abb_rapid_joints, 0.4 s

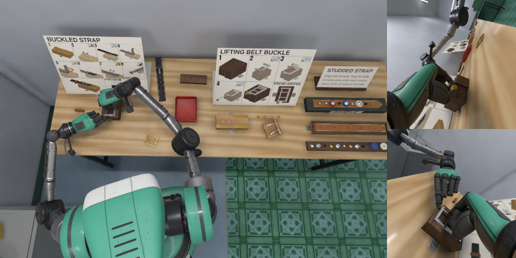R joints 86 1 -53 51 93 -72 -53, 601 136 65, -1 25 -97, -3 97 25, 0, tips 21 44 80, 17 51 125, 6 43 74, -10 40 66, -22 39 60. L joints 33 45 -11 100 115 -62 -92, 559 166 52, 52 -55 -66, 15 81 -56, 3, tips 15 -35 123, 16 -60 125, 7 -44 63, -10 -41 57, -22 -41 51. Torso joints 168. Base. Camera 121 -187 1149, 28 -5 -96, -16 -99 1
T_ROB_R: MoveAbsJ [85.7,0.6,-52.9,51.0,92.9,-72.4,-53.1], vmax, fine, tool0;
T_ROB_R: g_MoveTo 0.0;
T_ROB_R: Set_thumb [20.7,44.2,80.1];
T_ROB_R: Set_index [16.7,50.6,125.3];
T_ROB_R: Set_middle [6.1,43.4,74.4];
T_ROB_R: Set_ring [-9.5,40.4,66.4];
T_ROB_R: Set_little [-22.2,38.8,59.8];
T_ROB_L: MoveAbsJ [33.5,44.8,-11.2,99.5,115.1,-61.8,-92.5], vmax, fine, tool0;
T_ROB_L: g_MoveTo 2.6;
T_ROB_L: Set_thumb [14.8,-34.6,123.4];
T_ROB_L: Set_index [16.0,-60.0,125.0];
T_ROB_L: Set_middle [6.8,-44.5,63.2];
T_ROB_L: Set_ring [-9.6,-41.4,56.7];
T_ROB_L: Set_little [-21.6,-41.4,51.3];
Set_torso [168.4];
Set_base [0.0,0.0,0.0];

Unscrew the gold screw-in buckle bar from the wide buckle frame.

T_ROB_R: MoveAbsJ [85.7,0.4,-53.0,50.5,92.9,-72.3,-53.4], vmax, fine, tool0;
T_ROB_R: Set_thumb [20.7,44.3,80.0];
T_ROB_R: Set_index [15.8,55.0,126.1];
T_ROB_R: Set_middle [6.1,43.1,75.2];
T_ROB_R: Set_ring [-9.5,40.4,66.3];
T_ROB_R: Set_little [-21.7,38.1,60.2];
T_ROB_L: MoveAbsJ [28.3,36.9,-5.3,93.3,125.9,-64.0,-98.5], vmax, fine, tool0;
T_ROB_L: g_MoveTo 0.0;
T_ROB_L: Set_thumb [17.7,-49.5,118.5];
T_ROB_L: Set_index [18.5,-44.5,119.0];
T_ROB_L: Set_middle [6.7,-44.3,63.2];
T_ROB_L: Set_ring [-10.7,-43.6,55.5];
T_ROB_L: Set_little [-21.3,-41.4,51.1];
Set_base [-0.1,0.1,0.0];
